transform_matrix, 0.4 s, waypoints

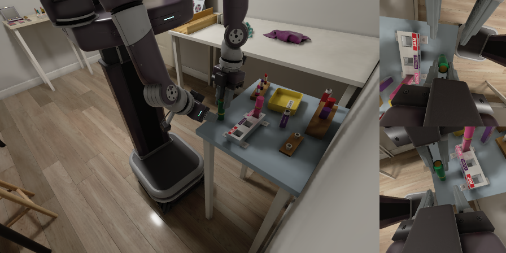R 393 17 73, -3 70 -71, 100 3 -2, 51. L 391 93 77, 0 -17 -99, -100 -4 1, 24. Base. Camera 761 -324 490, -59 43 -68, 63 77 -7
right matrix: -0.005 1.000 -0.031 0.393 0.713 0.025 0.701 0.017 0.701 -0.018 -0.713 0.073; gripper: 0.051
left matrix: 0.035 -0.999 0.001 0.391 -0.985 -0.035 -0.172 0.093 0.172 0.005 -0.985 0.077; gripper: 0.024
base: 0.000 0.000 0.000

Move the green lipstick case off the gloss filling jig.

left matrix: 0.036 -0.999 0.005 0.390 -0.984 -0.037 -0.172 0.093 0.172 0.001 -0.985 0.068; gripper: 0.000
